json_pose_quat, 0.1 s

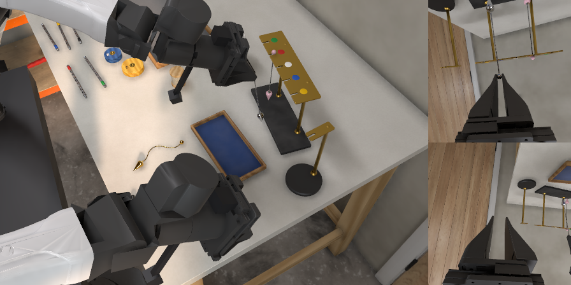R 443 -261 194, 81 1 -59, -3 100 -2, 21. L 593 12 216, 90 -15 -41, 19 98 4, 9. Camera 318 -488 804, 21 54 -82, 91 -40 -3
{"right": {"position": [0.443, -0.261, 0.194], "rotation": [0.454, -0.019, 0.891, -0.004], "gripper": 0.021}, "left": {"position": [0.593, 0.012, 0.216], "rotation": [0.544, 0.091, 0.833, -0.033], "gripper": 0.009}}

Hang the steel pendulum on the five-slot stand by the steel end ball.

{"left": {"position": [0.599, 0.007, 0.215], "rotation": [0.550, 0.090, 0.830, -0.034], "gripper": 0.005}}
